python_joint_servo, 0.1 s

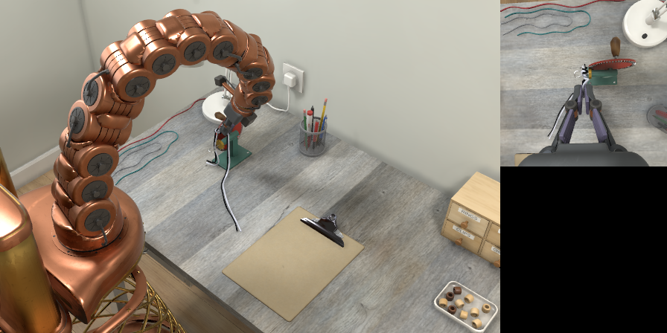R joints 12 11 6 25 21 19 60, 527 4 180, 0 49 -87, 100 -1 -1, 4. Torso joints 581. Camera -445 -968 1275, 55 50 -67, 67 -74 0
arm.servo_j([0.215, 0.187, 0.101, 0.438, 0.371, 0.339, 1.040])
arm.gripper.move(0.004)
torso.move(0.581)

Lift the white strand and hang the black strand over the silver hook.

arm.servo_j([0.249, 0.191, 0.081, 0.441, 0.344, 0.323, 1.028])
arm.gripper.move(0.000)
